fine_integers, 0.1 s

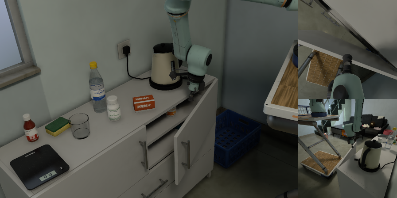R 712 -125 693, 15 8 -99, 61 -79 3, 40. Camera 254 963 1430, 44 -73 -52, -87 -49 -6
71154,-12544,69288,-29367,-10128,-2669,4000

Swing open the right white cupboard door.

72493,-16591,67879,-29560,-8874,-2567,4000
